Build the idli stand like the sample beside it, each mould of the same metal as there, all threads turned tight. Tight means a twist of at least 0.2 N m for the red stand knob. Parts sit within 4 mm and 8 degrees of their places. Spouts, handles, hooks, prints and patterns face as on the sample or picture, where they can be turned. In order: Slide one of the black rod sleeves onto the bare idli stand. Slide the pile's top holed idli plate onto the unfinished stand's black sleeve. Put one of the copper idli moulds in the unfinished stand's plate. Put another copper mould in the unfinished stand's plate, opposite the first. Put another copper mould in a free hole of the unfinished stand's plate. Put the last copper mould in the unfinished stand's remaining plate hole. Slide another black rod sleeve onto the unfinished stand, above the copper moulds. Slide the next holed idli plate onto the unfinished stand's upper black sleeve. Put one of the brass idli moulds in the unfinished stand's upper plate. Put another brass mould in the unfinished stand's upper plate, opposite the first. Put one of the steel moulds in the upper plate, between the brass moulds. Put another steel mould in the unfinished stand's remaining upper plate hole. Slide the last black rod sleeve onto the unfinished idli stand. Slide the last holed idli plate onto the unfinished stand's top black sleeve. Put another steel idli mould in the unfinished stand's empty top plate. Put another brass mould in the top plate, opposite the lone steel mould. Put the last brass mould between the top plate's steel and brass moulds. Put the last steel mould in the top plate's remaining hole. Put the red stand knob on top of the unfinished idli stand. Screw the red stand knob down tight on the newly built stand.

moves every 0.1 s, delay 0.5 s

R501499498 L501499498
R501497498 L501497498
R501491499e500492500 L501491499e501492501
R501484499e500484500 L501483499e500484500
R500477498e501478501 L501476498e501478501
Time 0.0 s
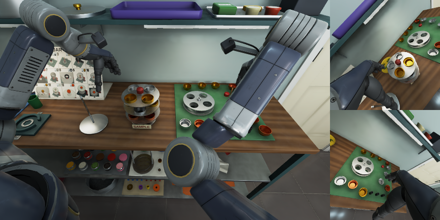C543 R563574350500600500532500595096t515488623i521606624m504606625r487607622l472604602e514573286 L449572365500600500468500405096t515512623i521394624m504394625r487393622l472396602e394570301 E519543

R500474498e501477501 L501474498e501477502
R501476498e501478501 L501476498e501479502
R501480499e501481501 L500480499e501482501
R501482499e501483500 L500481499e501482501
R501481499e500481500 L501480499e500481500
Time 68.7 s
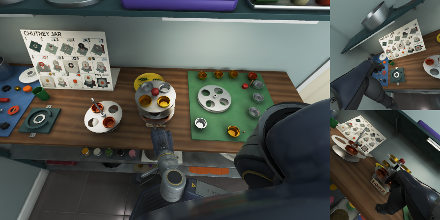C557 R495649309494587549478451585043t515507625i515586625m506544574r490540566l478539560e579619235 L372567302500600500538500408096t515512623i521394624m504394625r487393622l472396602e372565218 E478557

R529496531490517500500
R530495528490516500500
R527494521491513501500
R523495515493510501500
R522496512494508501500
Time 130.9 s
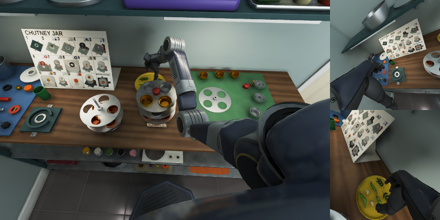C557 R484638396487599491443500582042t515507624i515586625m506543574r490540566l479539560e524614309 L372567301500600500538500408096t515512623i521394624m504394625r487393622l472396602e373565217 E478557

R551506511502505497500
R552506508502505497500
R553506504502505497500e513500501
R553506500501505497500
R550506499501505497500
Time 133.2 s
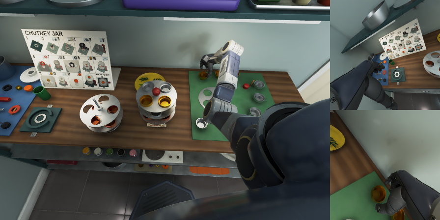C557 R558650412500600500465500594042t515507624i515586625m506543574r490540566l479539560e548611317 L372567301500600500538500408096t515512623i521394624m504394625r487393622l472396602e373565217 E478557

R500507499
R500514499t500506500i500496500
R500515499i500495500
R500510499t500506500i500495500
R501505499t500504500i500495500
R501501499501500500500t500503500i500495500
Rt500501500i500498500
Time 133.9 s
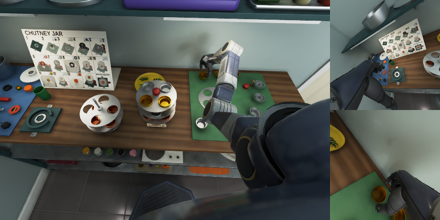C557 R557651412500600500465500594042t515507624i515586625m506543574r490540566l479539560e548611316 L372567301500600500538500408096t515512623i521394624m504394625r487393622l472396602e373565217 E478557

Rt500505500i500495500m500500499r500500499l500500499
Rt501510499i501490499m501500497r500500497l501500497
Rt501511499i501489499
R499498499t501512498i501487498m500500497r500500497l501501497
R494493497m500500497r500500497l501500497
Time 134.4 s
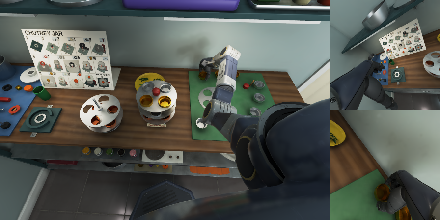C557 R557656412500600500465500594033t515514624i515580626m506543574r490540566l479539560e548612316 L372567301500600500538500408096t515512623i521394624m504394625r487393622l472396602e373565217 E478557

R487488495500499500500m500500497l500500498
R476487492500497500500t500513499m500500497r500500497l500500498
R466489489500497500500
R457491487500496500500m500500497r500501497l500501498
R451491485500496500500
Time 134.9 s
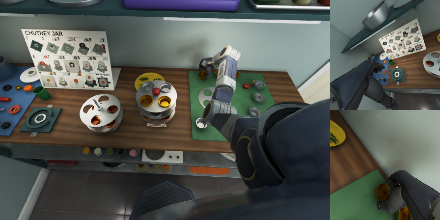C557 R557655412500600500465500594031t515515624i515578625m506543570r490540562l479540556e547612315 L372567301500600500538500408096t515512623i521394624m504394625r487393622l472396602e372565217 E478557

R449490485500496500500
R449491484499495500500t500512498m500501498r500501499l500501498
R450491484500495500500
R450490484500495501500
R449490485500496501500m500501499r499501499
